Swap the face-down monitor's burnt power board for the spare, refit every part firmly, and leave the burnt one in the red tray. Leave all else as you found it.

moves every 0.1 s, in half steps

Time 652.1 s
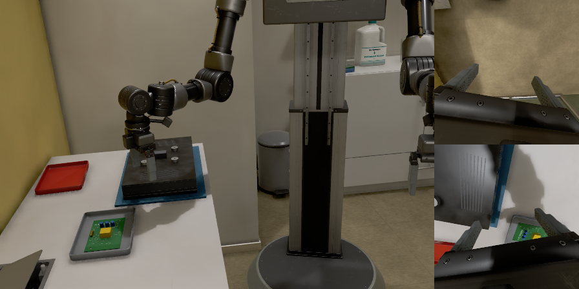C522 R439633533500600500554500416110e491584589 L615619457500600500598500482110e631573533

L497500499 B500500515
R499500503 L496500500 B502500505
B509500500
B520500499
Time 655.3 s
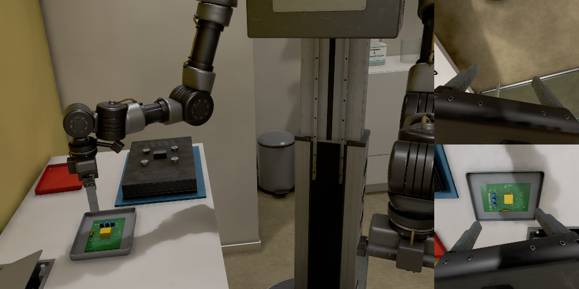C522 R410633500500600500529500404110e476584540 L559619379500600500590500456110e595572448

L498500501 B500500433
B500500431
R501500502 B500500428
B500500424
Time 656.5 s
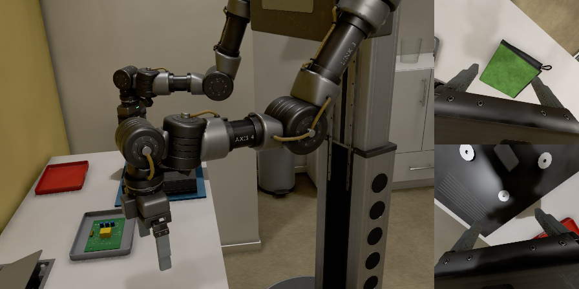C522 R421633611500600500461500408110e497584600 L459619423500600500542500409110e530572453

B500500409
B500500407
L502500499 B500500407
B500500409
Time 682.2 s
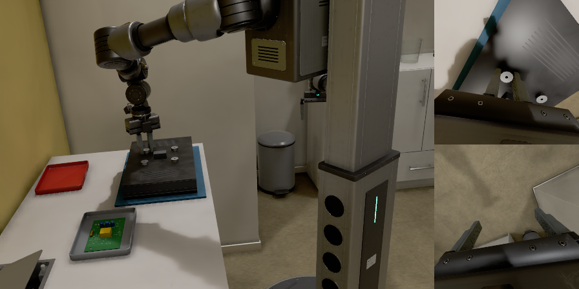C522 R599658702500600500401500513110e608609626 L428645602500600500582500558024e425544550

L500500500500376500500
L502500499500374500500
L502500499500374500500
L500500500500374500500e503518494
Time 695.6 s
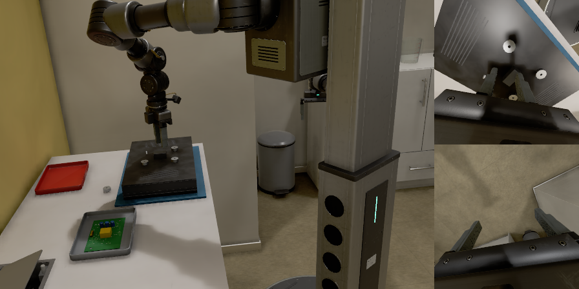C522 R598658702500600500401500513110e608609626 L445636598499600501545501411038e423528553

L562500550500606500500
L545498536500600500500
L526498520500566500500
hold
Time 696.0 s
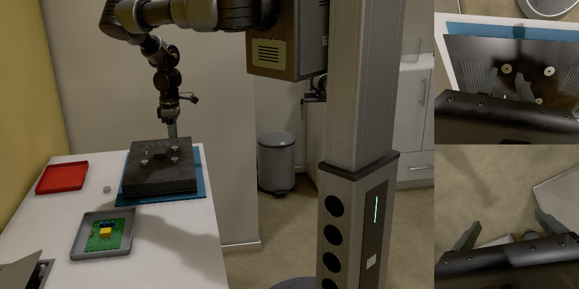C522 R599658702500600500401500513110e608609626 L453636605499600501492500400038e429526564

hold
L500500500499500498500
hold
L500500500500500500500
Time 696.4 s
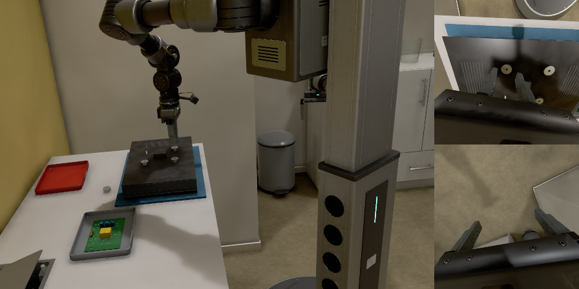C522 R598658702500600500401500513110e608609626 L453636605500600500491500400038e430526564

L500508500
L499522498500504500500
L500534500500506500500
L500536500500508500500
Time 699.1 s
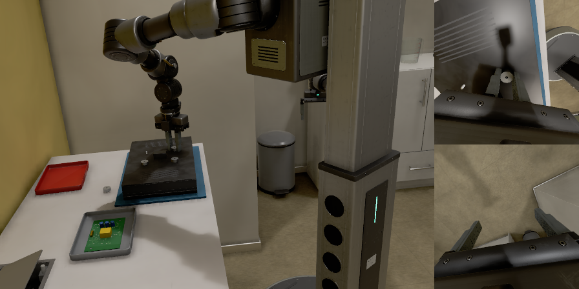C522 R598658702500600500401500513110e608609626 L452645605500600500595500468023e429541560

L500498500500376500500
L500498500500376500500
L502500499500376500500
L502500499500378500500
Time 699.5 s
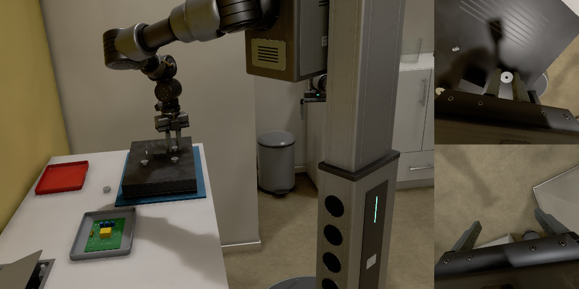C522 R598658702500600500401500513110e608609626 L452645605500600500588500548023e429547557

L502498499500376500500
L502498499500376500500e503522489
L502498499500376500500
L502498499500376500500e502510496
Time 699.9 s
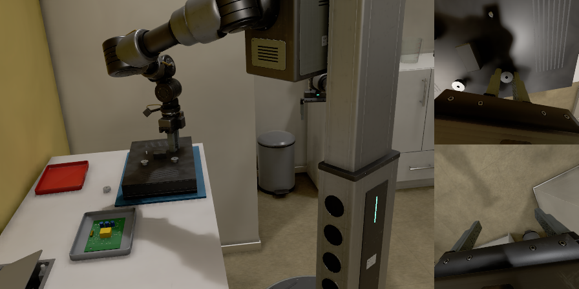C522 R598658702500600500401500513110e608609626 L452645605500600500524500597023e430551554

L500498500500376500500e500500500
L500498500500376500500e498494501
L500498500500376500500e500500500
L500498500500376500500e501504497
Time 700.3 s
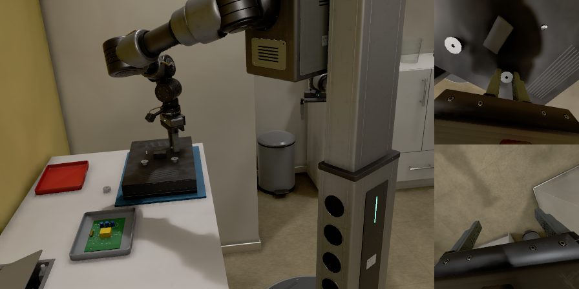C522 R599658702500600500401500513110e608609626 L452645605500600500445500584023e430552554

L500498500500376500500e500500500
L500498500500376500500e499498498
L500498500500376500500e498494501
L500498500500376500500e499498498
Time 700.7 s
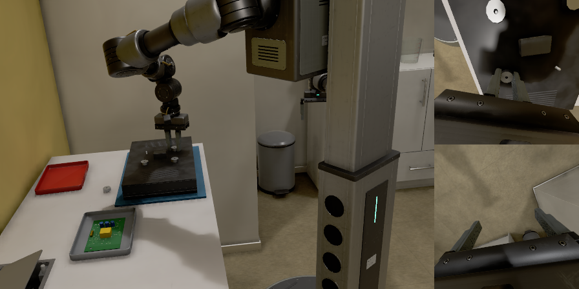C522 R599658702500600500401500513110e608609626 L452645605500600500401500517023e430552554

L500498500500376500500e498496501
L500498500500376500500
L500498500500384500500
L500498500500422500500e501510495
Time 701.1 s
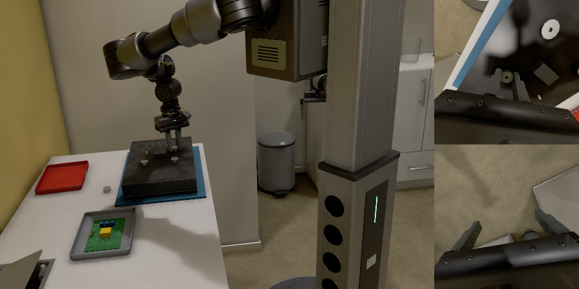C522 R598658702500600500401500513110e608609626 L452645605500600500419500442023e430553554

hold
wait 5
L500496500
hold
hold
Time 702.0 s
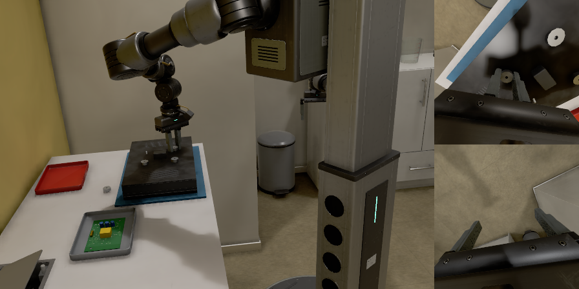C522 R598658702500600500401500513110e608609626 L452645605500600500423500436023e430553554

L500496500501522502509
L500496500501548502500
L500496500500580500500
L502498499500602500500
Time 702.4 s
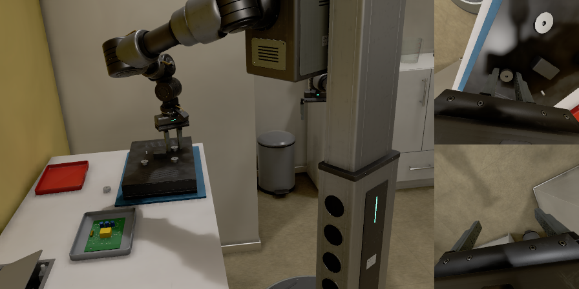C522 R599658702500600500401500513110e608609626 L452645605500600500405500468032e430552554

L502502499500618500500e495472512
L502500499500620500500
L500500500500620500500
L500500500500620500500
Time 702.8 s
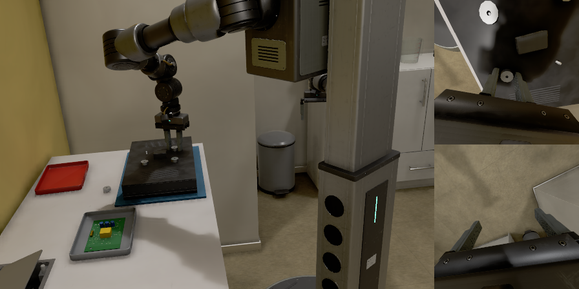C522 R599658702500600500401500513110e608609626 L453645605500600500411500545032e429547556

L499500498500620500500
L499500498498620501500e501470518
L500500500500620500500
L500498500500620500500
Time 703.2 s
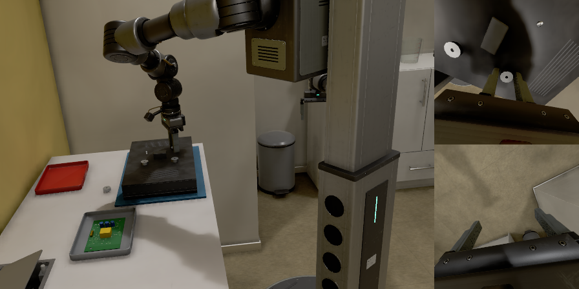C522 R599658702500600500401500513110e608609626 L452645605500600500471500596032e429542559

L502498499500620500500
L502500499500622500500
L500500500500620500500e506468522
L500500500500620500500
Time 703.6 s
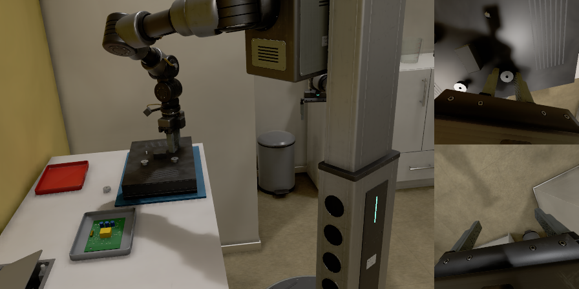C522 R598658702500600500401500513110e608609626 L453645604500600500549500587032e430537562

L498498501501620502500e503484510
L500498500500618500500
L499500498500620500500e500500500
L499500498500620500500e498506497
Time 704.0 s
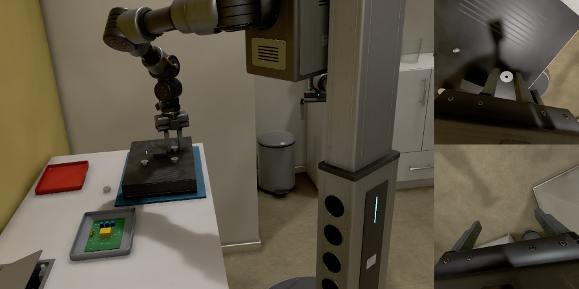C522 R598658702500600500401500513110e608609626 L452645605500600500597500526032e431534564

L500500500500620500500
L500500500500620500500e500500500
L501498502500620500500e500498500
L502500499500620500500e498510492
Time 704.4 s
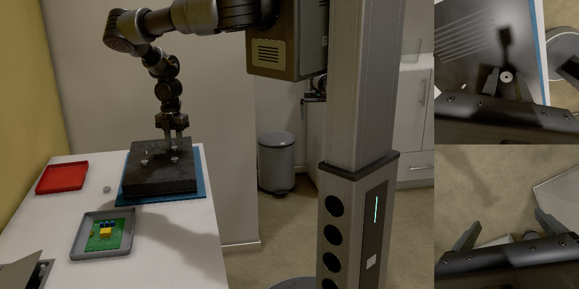C522 R599658702500600500401500513110e608609626 L453645605500600500586500449032e430535564

L499500498500622500500
L499502498500620500500e499502498
L501500502500620500500
L502500499500612500500
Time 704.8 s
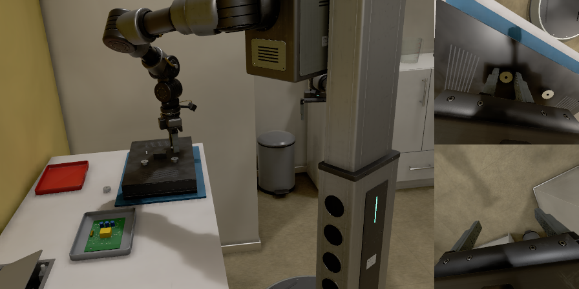C522 R598658702500600500401500513110e608609626 L453645604500600500523500403032e430535564

L500498500500576500500
hold
L500498500500506500500
hold
hold
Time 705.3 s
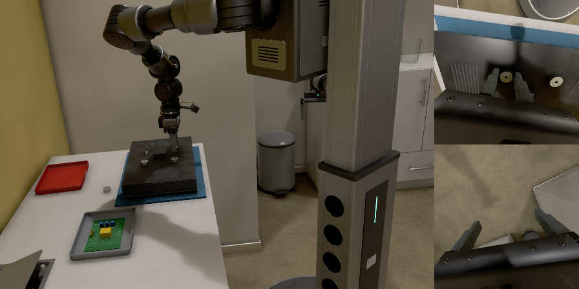C522 R599658702500600500401500513110e608609626 L453645604500600500499500400032e431533565

L500500500500478500488
L500500500500452500500
L500500500500416500500
L500500500500392500500
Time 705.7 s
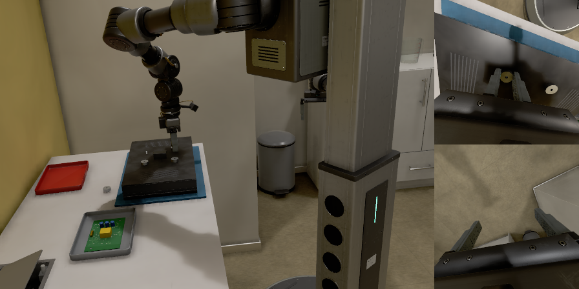C522 R599658702500600500401500513110e608609626 L453645605500600500527500404024e430535564

L499500498500378500500
L499500498500376500500
L499500498500376500500
L499500498500374500500
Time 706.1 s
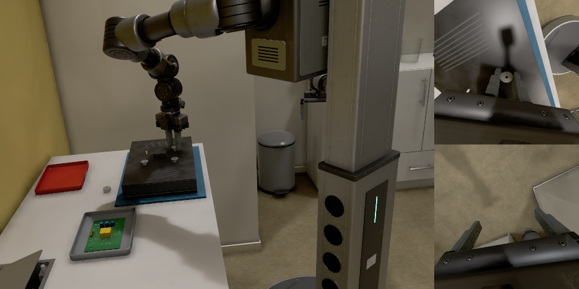C522 R599658702500600500401500513110e608609626 L453645605500600500589500454024e429540560

L501500497500374500500
L501500497500374500500
L501500497500374500500
L501500497500374500500e501524486
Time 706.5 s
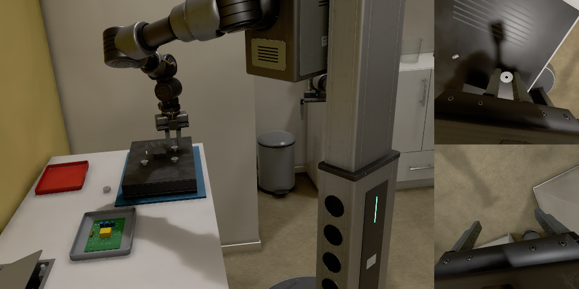C522 R598658702500600500401500513110e608609626 L452645605500600500594500535024e429546557

L501500497500374500500
L502500499500374500500
L502500499500376500500
L502502499502374499500e500512493
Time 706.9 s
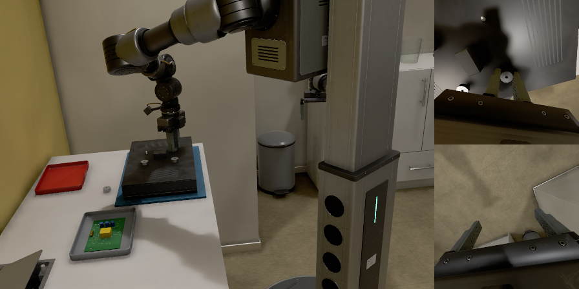C522 R598658702500600500401500513110e608609626 L452645605500600500537500593024e430551554

L502502499502376499500e499502498
L502502499500376500500e498494501
L502502499500376500500e501500502
L502502499500374500500
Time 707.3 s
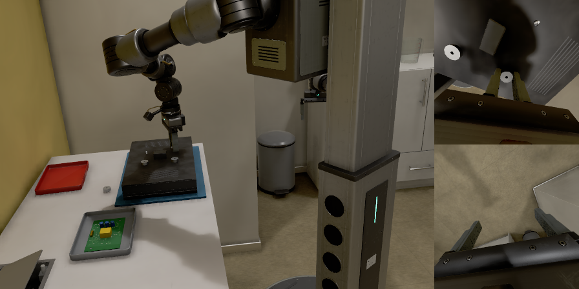C522 R599658702500600500401500513110e608609626 L452645604499600500456500590024e429551554

L503502501500374500500e502504499
L503502501502374499500e500500500
L503502501502374499500e499494503
L501502502502374499500e499500498
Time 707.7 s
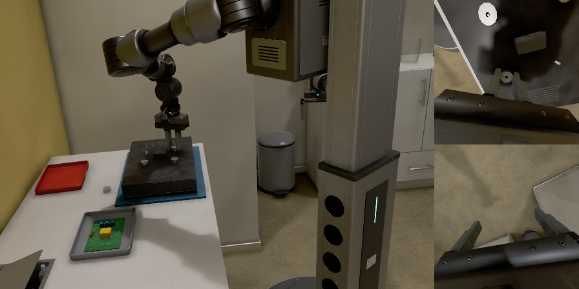C522 R599658702500600500401500513110e608609626 L452645604499600500404499527024e430551554

L501502502499376498500e500496504
L501502502502384499500
L501502502500422500500
L500502500500464500500
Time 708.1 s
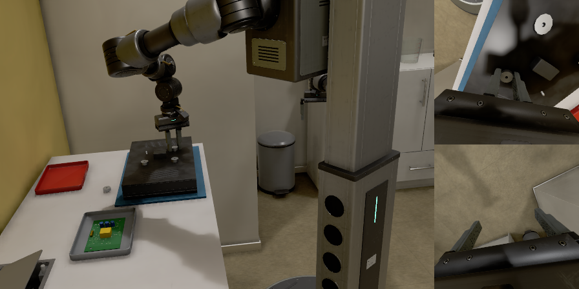C522 R599658702500600500401500513110e608609626 L453645604500600500410500456024e430552554

hold
hold
hold
L500502500502524499510
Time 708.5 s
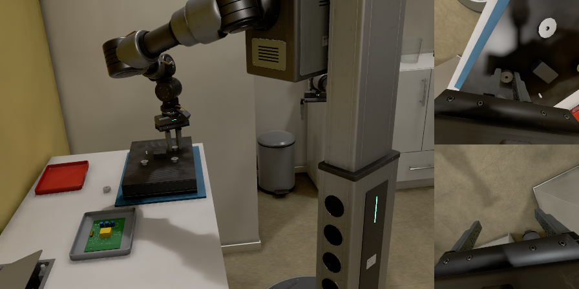C522 R599658702500600500401500513110e608609626 L453645604500600500412500452024e430552554

L500502500500550500508
L501502502500580500500
L501500502500600500500e498476513
L499498503500612500500
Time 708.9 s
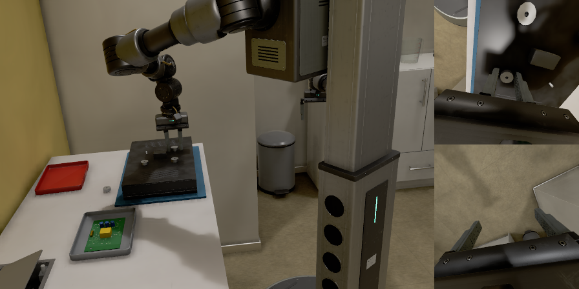C522 R598658702500600500401500513110e608609626 L453645604500600500400500496032e430550555

L500498500500616500500
L500500500500616500500
L499500498500616500500e498472513
L500500500500618500500
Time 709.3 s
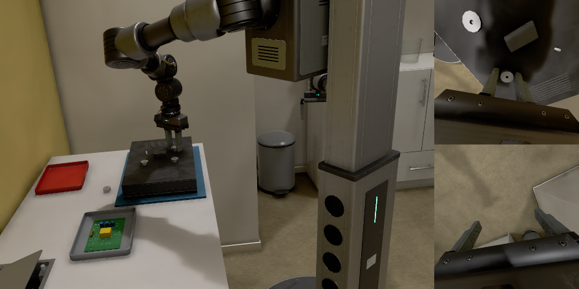C522 R599658702500600500401500513110e608609626 L453645605500600500426500567032e429545557

L500498500500618500500
L502498499500616500500
L500498500500614500500e502474515
L500500500500616500500
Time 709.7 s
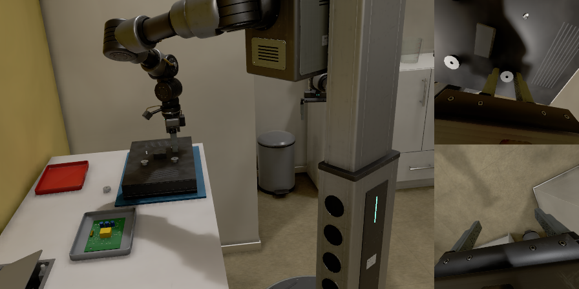C522 R599658702500600500401500513110e608609626 L453645604500600500494500600032e429540560

L500500500500616500500e505470520
L500500500500616500500
L500500500500616500500e502486508
L499500498500616500500
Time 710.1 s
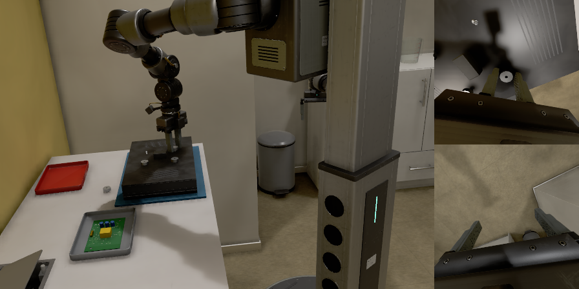C522 R599658702500600500401500513110e608609626 L453645605500600500566500575032e430536563

L499500498500616500500e499500498
L500498500500616500500
L500500500500616500500e499502498
L501498502500616500500e500500500
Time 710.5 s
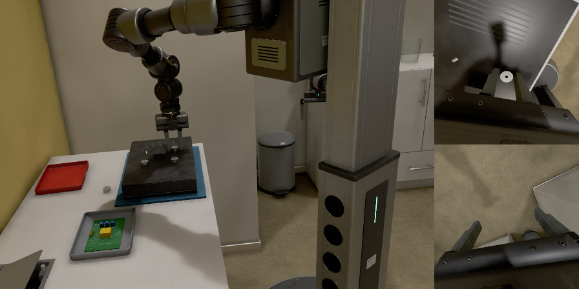C522 R598658702500600500401500513110e608609626 L452645605500600500600500507032e430535564

L502500499500616500500e498504497
L499500498500616500500e500498500
L499500498500616500500e499502498
L500500500500616500500e498502497
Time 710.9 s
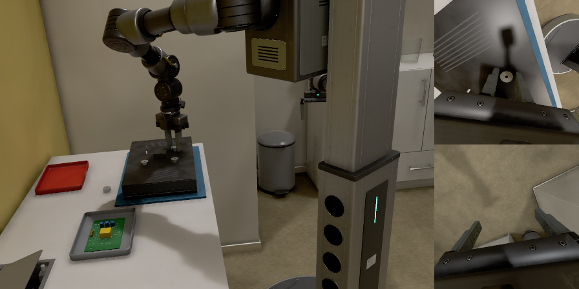C522 R599658702500600500401500513110e608609626 L452645605500600500576500436032e430535564

L500502500500616500500e500502500
L500500500500616500500
L500500500500608500500
L502500499500574500500
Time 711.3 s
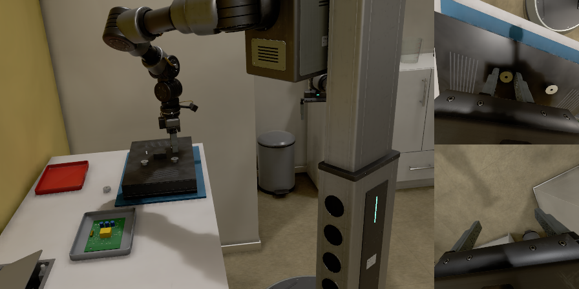C522 R599658702500600500401500513110e608609626 L453645604500600500511500401032e431534565

hold
L500498500500506500500
hold
hold
L500500500500478500488
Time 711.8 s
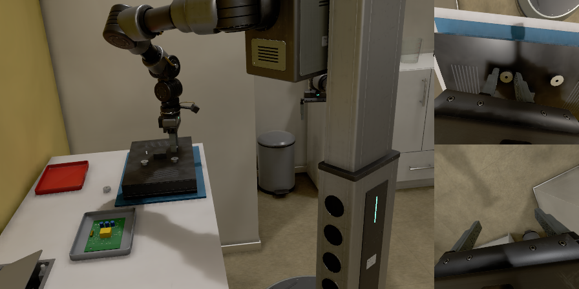C522 R598658702500600500401500513110e608609626 L453645604500600500496500400032e431532565

L500500500500452500500
L500500500500416500500
L500500500500392500500
L500500500500378500500
